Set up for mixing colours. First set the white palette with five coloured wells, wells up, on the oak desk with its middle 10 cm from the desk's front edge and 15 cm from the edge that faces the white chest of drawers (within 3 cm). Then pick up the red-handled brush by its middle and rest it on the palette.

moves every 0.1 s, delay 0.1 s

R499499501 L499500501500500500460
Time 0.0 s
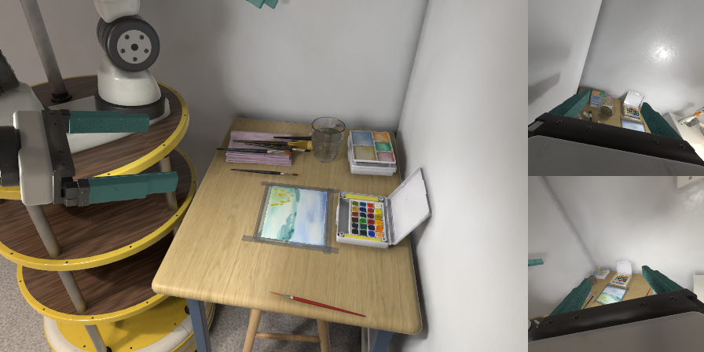C538 R466571355584527547545514412110e377498383 L503569517583541462470475408110e418480487

L503504499501500501460
L510510496502499502460
L519518492502499503500
L526524489503498504500
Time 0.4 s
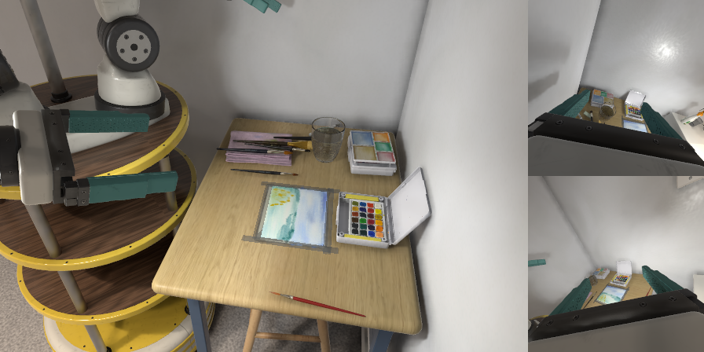C538 R466571355584527547545514412110e377498383 L508573515582545463471476407091e421480488

L530529487505498505460
L532531486505498506460
L534533486505497507460
L535534485506497506460
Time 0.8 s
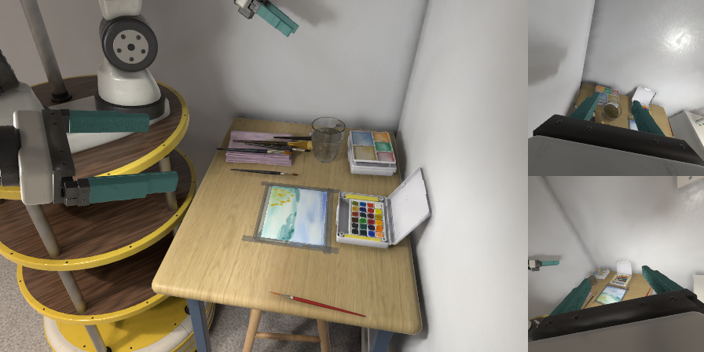C538 R466571355584527547545514412110e377498383 L521585509579553468475480405070e427481491

L535533485506498506500
L535533485505498506473
L535533485505497506500
L535533486506497506500
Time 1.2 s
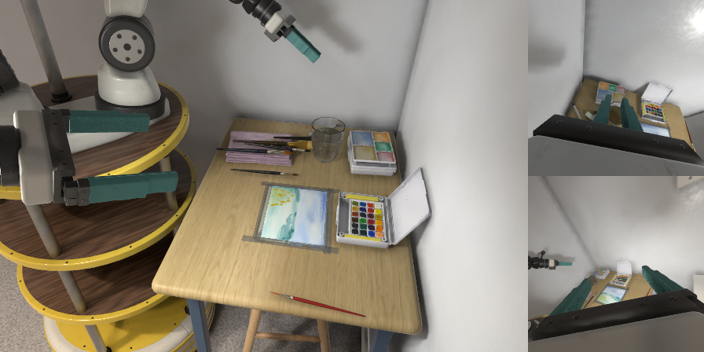C538 R466571355584527547545514412110e377498383 L539603501573564477481487403022e448485495

L535532486506498506500
L534533486506498506500
L534533487505497506500
L535533488505497505500
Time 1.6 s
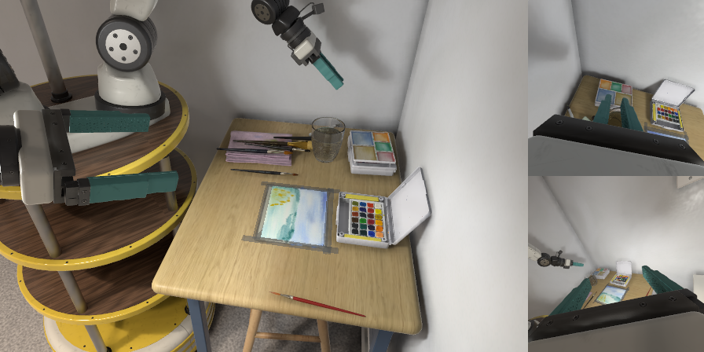C538 R466571355584527547545514412110e377498383 L552616495568571484484493402022e462490493

L534533490505498505500
L531532492504498505500
L526528495503499503500
L520522497503499502500
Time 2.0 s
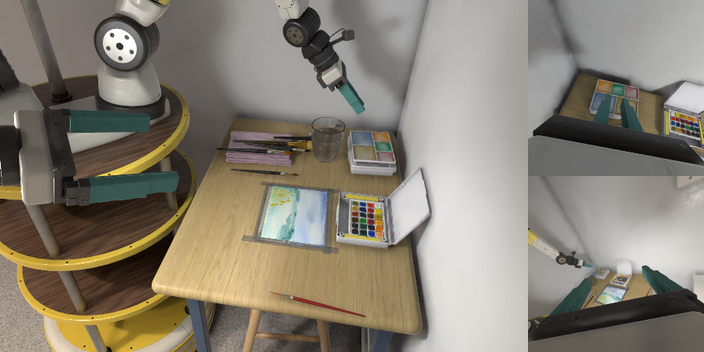C538 R466571355584527547545514412110e377498383 L568632490562578491487498401022e483503487

L513514499
L506507500
L502503500500500500500
hold
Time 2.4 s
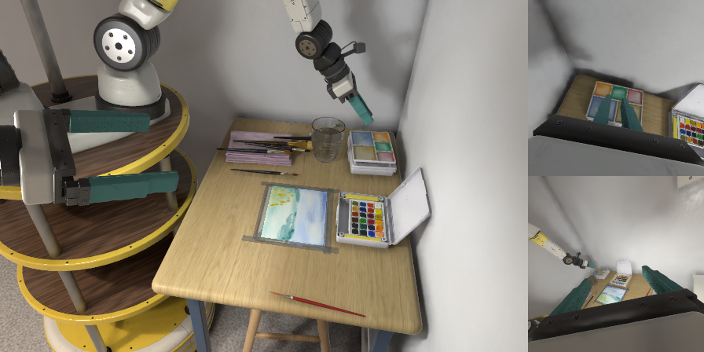C538 R466571355584527547545514412110e377498383 L572637489561579493488500401022e488507484

hold
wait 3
L498497501
hold
hold
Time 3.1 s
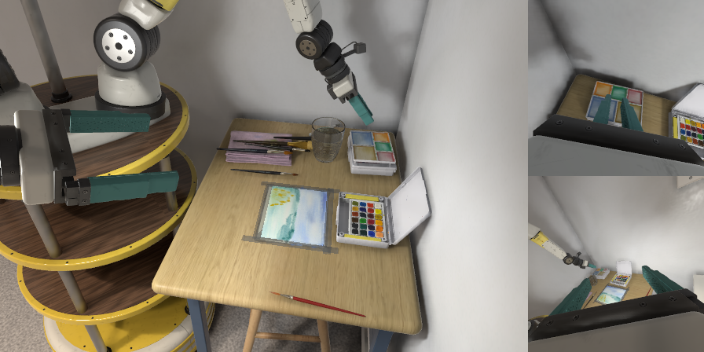C538 R466571355584527547545514412110e377498383 L572637490561579493488500401022e488507485

L500500500
L505505502
L511510503
L517514504e516517504
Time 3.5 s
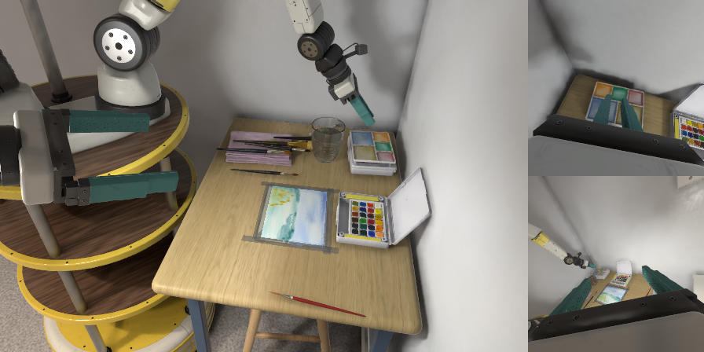C538 R466571355584527547545514412110e377498383 L575639490561579492488500401022e491509485

L521518505e519521505
L521521504e520524502
L518522503e519524500
L512520501e516521497
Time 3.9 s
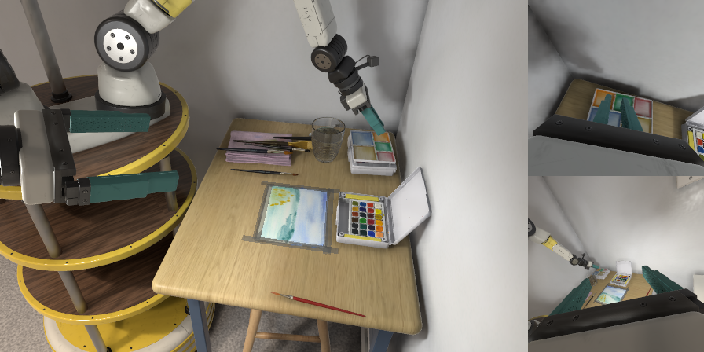C538 R466571355584527547545514412110e377498383 L584649491561579492488500401022e499519487

L506516501e512516496
L502510501e508511496
L500505500e504506497
L500501500e502503498
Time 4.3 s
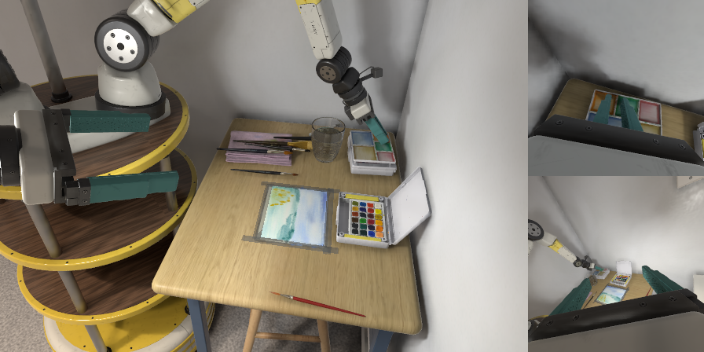C538 R466571355584527547545514412110e377498383 L586655492561579492488500401022e503524486

Le501501498
hold
hold
L499499500500499500478
hold
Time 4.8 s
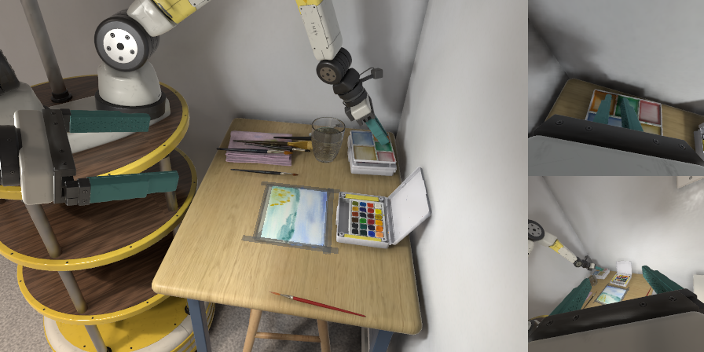C538 R466571355584527547545514412110e377498383 L587655492561579493488500401022e503524486

hold
hold
hold
hold
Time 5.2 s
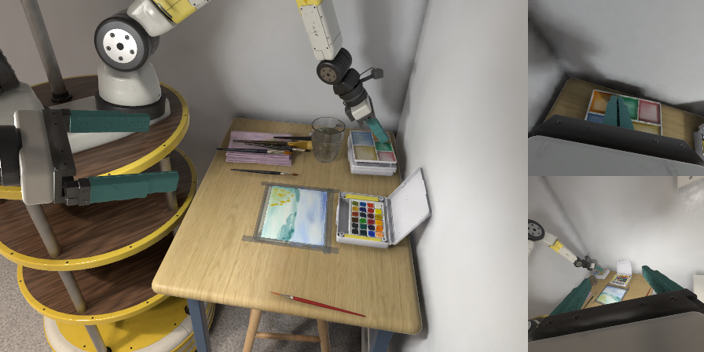C538 R466571355584527547545514412110e377498383 L587655491561579493489500401002e503524485

L499494501
L499487501
L499476500
L498466499
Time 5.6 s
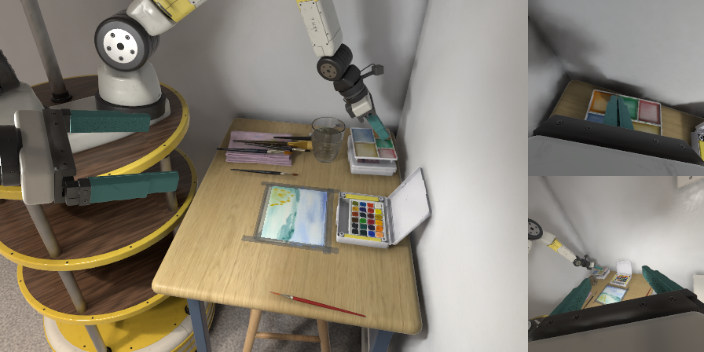C538 R466571355584527547545514412110e377498383 L587649492561579493489500401002e500521487

L498460500
L499459501
L499464500
L499472500
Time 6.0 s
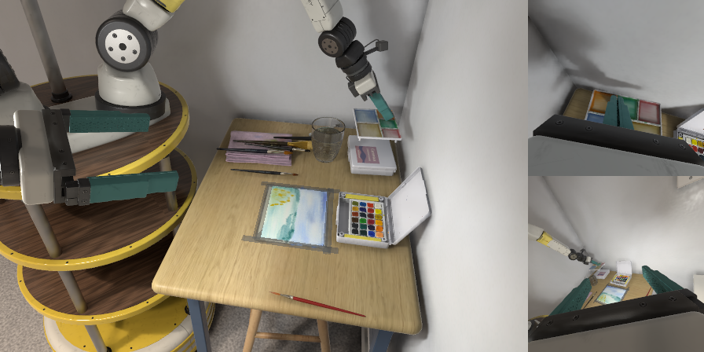C538 R466571355584527547545514412110e377498383 L587634492561579493489500401002e492512491

L499483500
L499492500
hold
hold
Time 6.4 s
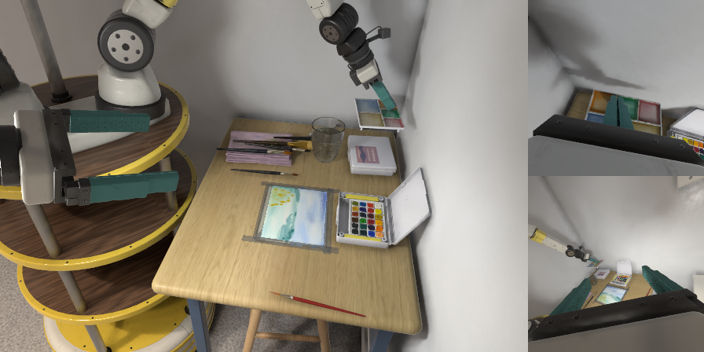C538 R466571355584527547545514412110e377498383 L587628492561579493489500401002e487508496

hold
hold
hold
L499500500
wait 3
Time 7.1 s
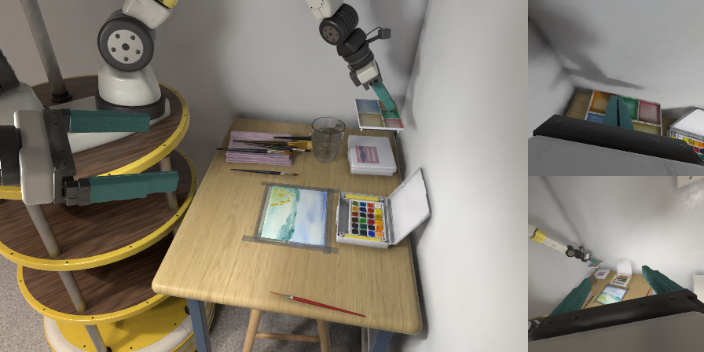C538 R466571355584527547545514412110e377498383 L587629492561579493489500401002e488508496

L494489495500503500500
L487482489500506500500
L477485480500510500500
L469492470500514500500e484488506
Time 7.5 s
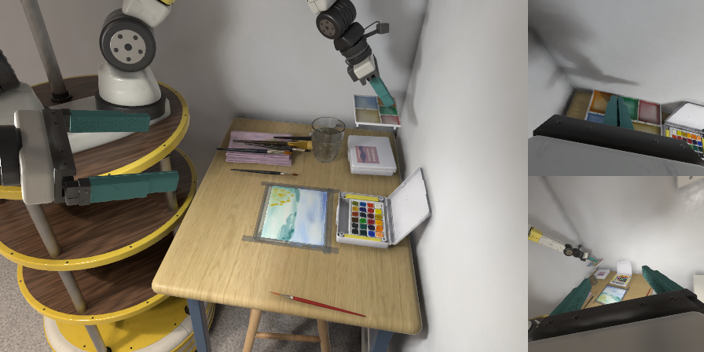C538 R466571355584527547545514412110e377498383 L583624488561579490483500401002e484505499

L463498464500516500500e486490502
L460503461499517500500
L459505462499518500500
L459506462500519500500
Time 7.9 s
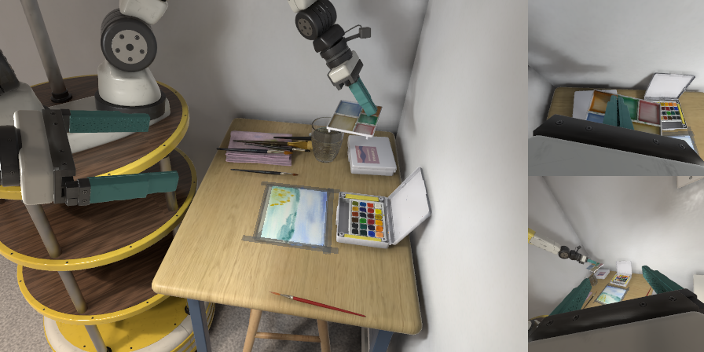C538 R466571355584527547545514412110e377498383 L565624470556579473456500410002e476499499

L459507461500518500500
L459506461500518501500
L458506462500518501500e498498499
L458506463499518500500
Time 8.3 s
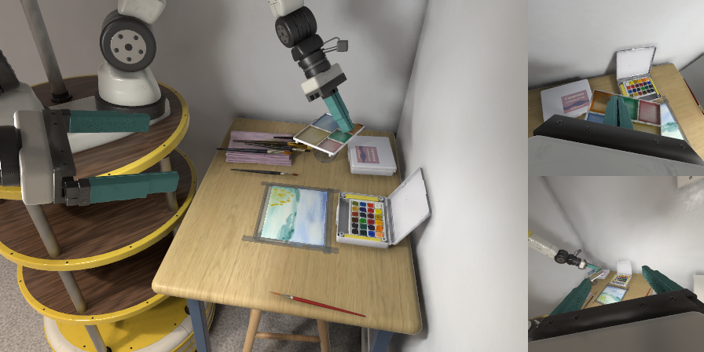C538 R466571355584527547545514412110e377498383 L549627455547579461435501424002e474497497

L459505463499518500500
L459505462500518501500
L459505462500518500500
L459506463500518500500
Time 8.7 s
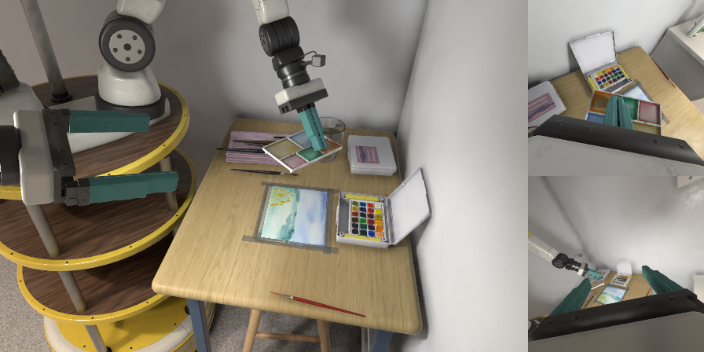C538 R466571355584527547545514412110e377498383 L530629439535579449417500444002e473497494

L458506464500518501500e508504494
L458505464500518501500
L458505464499518500500
L458506463499518500500
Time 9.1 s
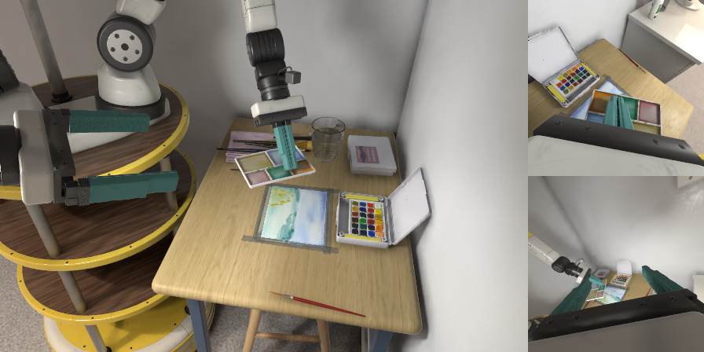C538 R466571355584527547545514412110e377498383 L512632423519579442405500469002e475497490

L459505464500518500500
L458506465500518500500
L459510466500518500500e518513481
L461516467500517500500
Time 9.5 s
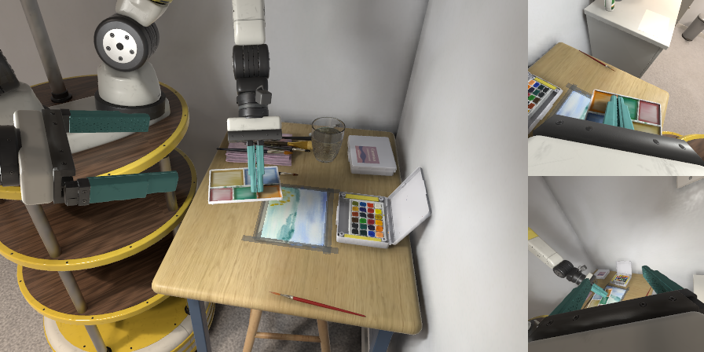C538 R466571355584527547545514412110e377498383 L494635407503579439400501497002e480500482

L466525471500514501500
L471534477500512501500
L480538485500508500500
L489537492500504499500
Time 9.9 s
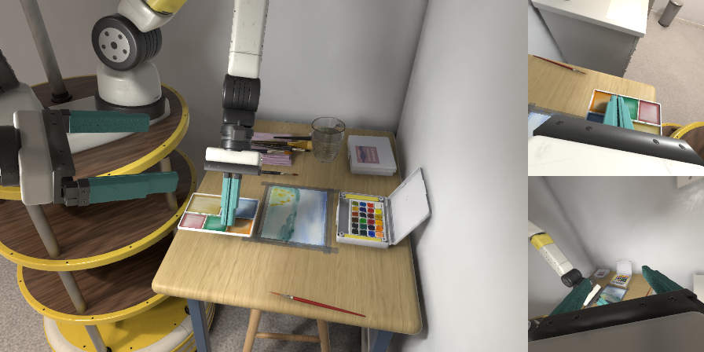C538 R466571355584527547545514412110e377498383 L479650395488579440402500518002e492513463

L495530497500502499500e518529477
L498523500e514523487
L499514501500500500500e508515491
L499507500
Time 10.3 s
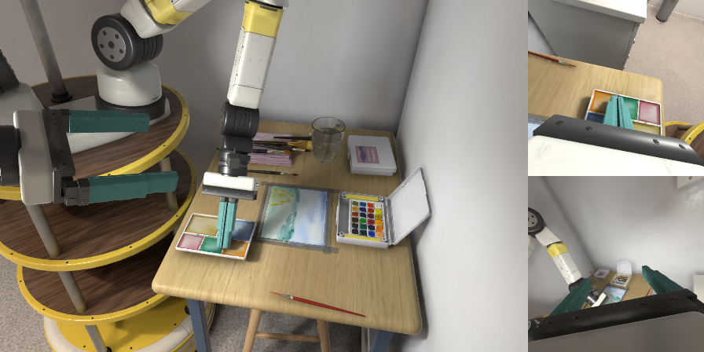C538 R466571355584527547545514412110e376497383 L477661394488579440402500520002e498522457

hold
L500500501
hold
hold
L500500501500500500512
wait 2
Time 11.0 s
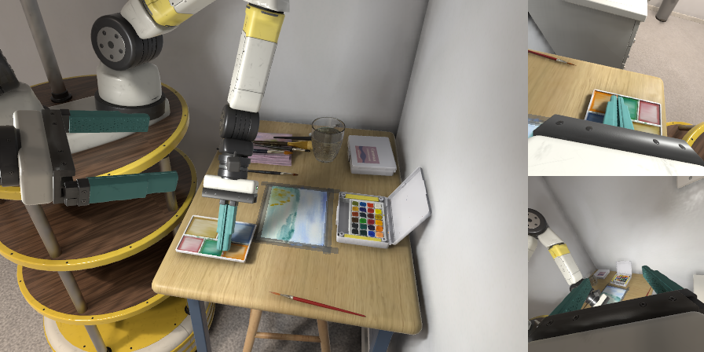C538 R466571355584527547545514412110e377498383 L477662394487579440402500521002e499524455

hold
hold
hold
hold
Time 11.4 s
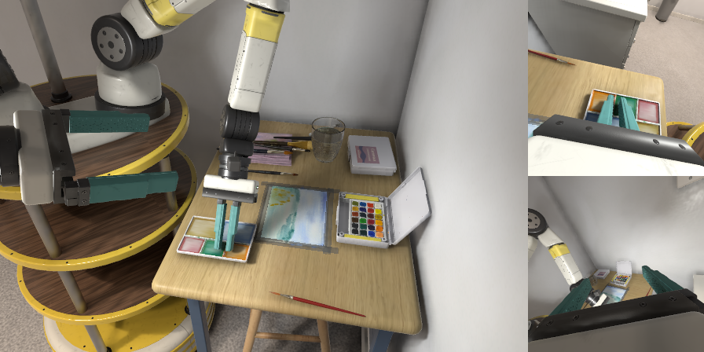C538 R466571355584527547545514412110e377498383 L478662394487579440402500521014e499524456

hold
R504508502499502501460 L499492500500500500526
R511517504499505503460 L500483501
R517525506498507505460 L502473504500499500500
R522531507497508506460 L504467508500498500500
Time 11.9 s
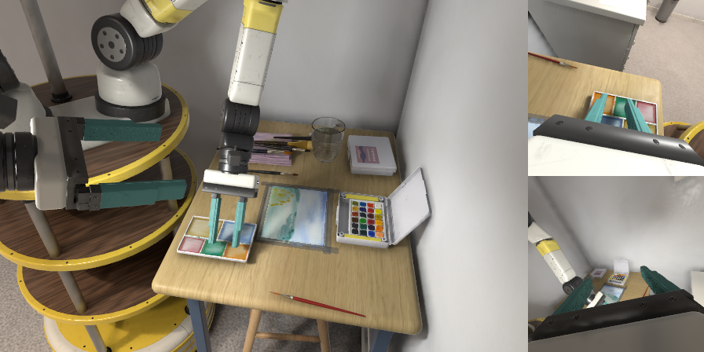C538 R471578356586531541539514409083e379498384 L478655394488579440402500520040e495517460

R525536509497510507460 L512468518500496500500
R527539509497511508460 L519473528500493500500
R527540509497511508479 L523477534500492500500e486483544
R527540508496511508500 L524481536500492500500e486486543
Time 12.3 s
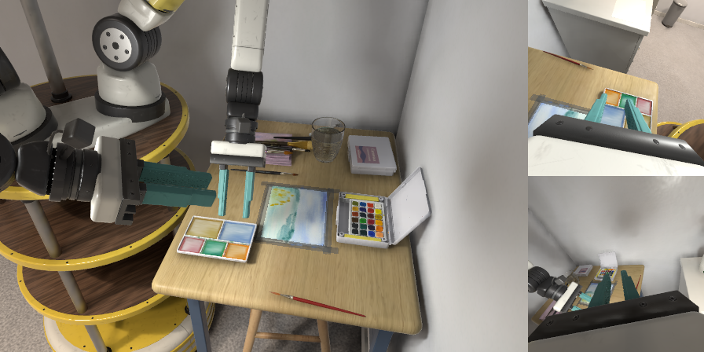C538 R483595359587542527523514404022e387500385 L486643405494579439401500510040e487506477

R527541508496511508500 L525482537499491500500
R527540508497512508500 L525483536499491500500
R526540508497512508500e534513509 L523484534500492500500
R526540508496511508500 L520486530500493500500
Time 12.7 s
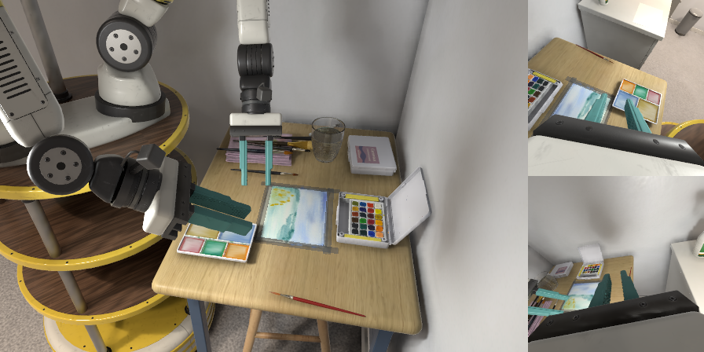C538 R496614362584554510505512401022e400505387 L498635421502579438400500497040e479500490

R527540508496511508500 L515489522500495500500
R526540507496511507500 L509492515500496500500
R526540505496511507500 L504495508
R526540503497511507500
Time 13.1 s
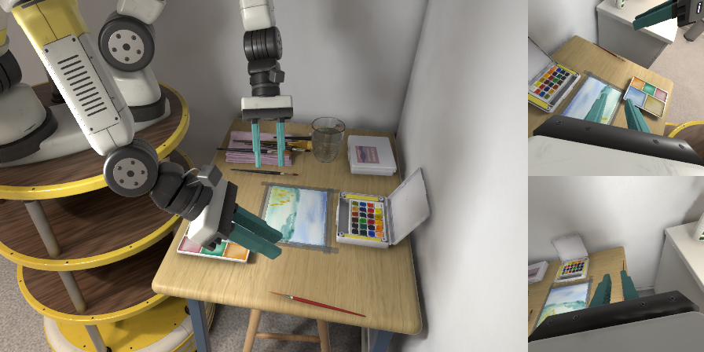C538 R508633365577564494488506401022e418514394 L503632428506579438400500491040e474497493

R524538502497510506500
R522535500497508505500
R518528498498506504500
R513521497498505503500
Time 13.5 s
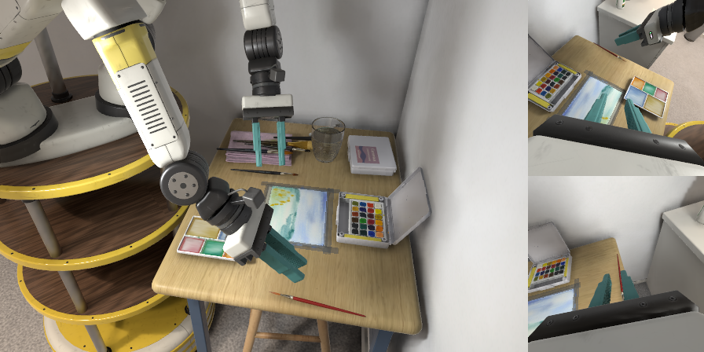C538 R517647366570569485477502403022e430523401 L503632428506579439400500491040e474497493

R507513497
R504507499499502500500
hold
L499500501
